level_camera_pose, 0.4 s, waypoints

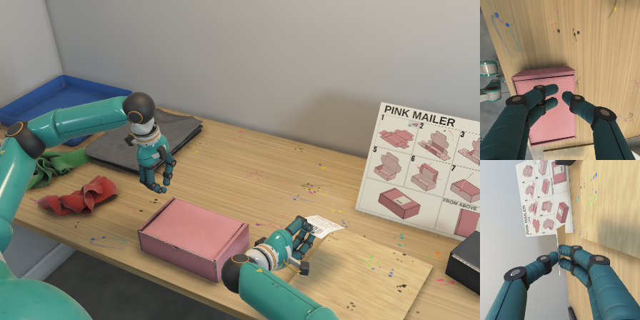R 117 806 868, 63 25 74, -16 97 -19, 0, tips 0 -9 144, 12 5 145, -12 5 145. L -228 795 1052, 9 99 11, 61 -14 78, 5, tips 0 12 145, 12 -11 147, -12 -10 146. Base. Camera 954, -2 57 82, 100 4 0
R529701467563525574484597481000t500500500i500500500m500500500 L443699513509599511561486578005t500500500i500500500m500500500 B500500500

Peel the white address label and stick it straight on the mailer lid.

R504700474563525574484597481000t500506497i500496499m500496499 L443699513509599511560486578006t500501500
